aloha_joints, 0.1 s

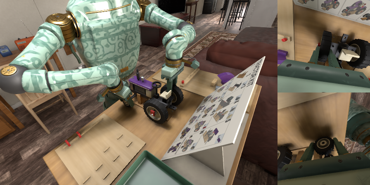R joints 78 52 -94 125 -125 76 131, 362 -140 41, -6 31 -95, -98 -18 1, 63. L joints 80 13 -74 86 113 -123 -59, 504 30 106, 0 0 -100, 18 -98 0, 28. Torso joints 294. Base. Camera 829 -388 498, -64 45 -61, 63 77 -9
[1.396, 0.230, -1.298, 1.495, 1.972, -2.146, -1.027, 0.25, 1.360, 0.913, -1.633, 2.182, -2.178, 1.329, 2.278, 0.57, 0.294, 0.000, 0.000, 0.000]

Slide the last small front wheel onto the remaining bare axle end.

[1.394, 0.230, -1.297, 1.495, 1.970, -2.144, -1.029, 0.00, 1.359, 0.896, -1.631, 2.183, -2.188, 1.334, 2.296, 0.48, 0.294, 0.000, 0.000, 0.000]
